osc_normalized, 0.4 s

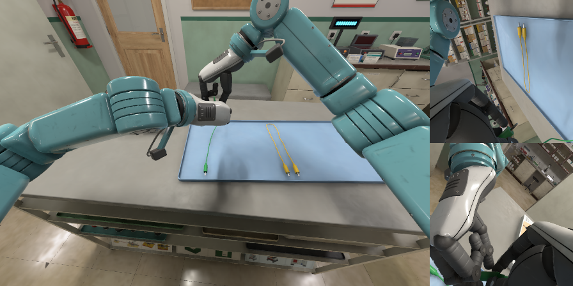R 562 3 193, 0 2 -100, 2 100 2, 1, tips 15 35 124, 16 56 126, 6 45 63. L 546 3 177, 87 0 -50, 0 100 0, 9, tips 15 -30 125, 15 -65 125, 7 -43 67. Base. Head 0 43. Camera 202 0 391, 73 0 -68, 0 -100 0

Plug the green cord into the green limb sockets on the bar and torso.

[0.000, 0.000, 0.000, 0.000, 0.000, 0.000, 1.00, 0.000, 0.000, 0.000, 0.000, 0.000, 0.000, 0.000, 0.000, 0.000, -0.115, 0.009, 0.044, 0.000, 0.000, 0.000, 0.82, 0.000, 0.000, 0.000, -0.003, 0.009, -0.001, 0.001, -0.007, 0.024, 0.000, 0.000, 0.000, 0.000, 0.000]
